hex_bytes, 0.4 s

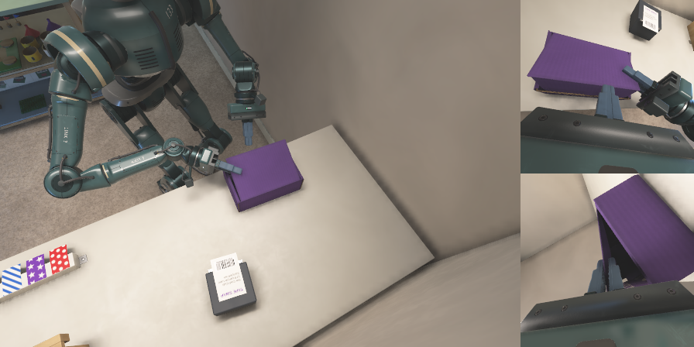R -37 802 442, 95 23 -22, -17 94 28, 7. L -5 754 527, 8 73 -68, -95 -15 -27, 0. Base. Camera 915, 4 88 48, 100 -4 0

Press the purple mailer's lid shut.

800800800800800800F1A937690A6F88553F771FFF800800800
